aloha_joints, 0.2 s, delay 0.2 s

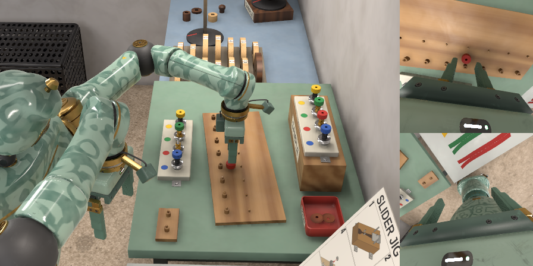R joints 148 8 -86 107 164 -106 133, 348 32 231, 0 0 -100, 0 -100 0, 110. L joints -48 95 71 107 133 -117 78, 459 471 62, -1 0 -100, 30 -95 -1, 42. Torso joints 157. Base. Camera 746 -656 1014, -25 75 -61, 95 32 1
[-0.829, 1.657, 1.235, 1.869, 2.318, -2.040, 1.368, 0.38, 2.576, 0.141, -1.504, 1.862, 2.856, -1.847, 2.313, 1.00, 0.157, 0.000, 0.000, 0.000]

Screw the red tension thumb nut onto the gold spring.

[-0.831, 1.653, 1.230, 1.879, 2.296, -2.021, 1.363, 0.38, 2.576, 0.141, -1.503, 1.862, 2.856, -1.847, 2.313, 1.00, 0.157, 0.000, 0.000, 0.000]
